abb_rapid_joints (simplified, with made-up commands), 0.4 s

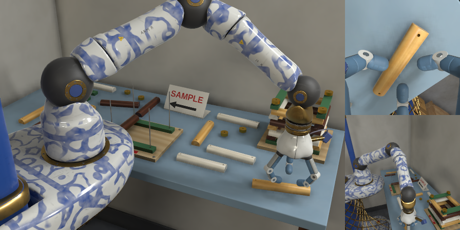R joints 20 63 -46 85 52 55 74, 413 -399 835, 0 1 -100, -91 -41 0, 43, tips 0 -29 132, 26 15 133, -26 15 133. Torso joints 563. Base. Camera -441 -683 1463, 70 55 -46, 61 -79 0
MoveAbsJ [19.9,62.9,-46.3,85.1,51.9,55.3,74.0], v10, fine, tool0;
g_MoveTo 42.9;
Set_thumb [0.0,-29.0,132.4];
Set_index [25.7,15.0,132.9];
Set_middle [-25.6,15.0,132.9];
Set_torso [562.8];
Set_base [0.0,0.0,0.0];

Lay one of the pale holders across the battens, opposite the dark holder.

MoveAbsJ [19.8,62.8,-46.0,85.8,52.4,54.4,73.5], v10, fine, tool0;
g_MoveTo 43.3;
Set_thumb [0.0,-29.1,132.5];
Set_index [25.9,15.2,133.0];
Set_middle [-25.7,15.1,133.0];
Set_base [0.0,0.2,0.0];
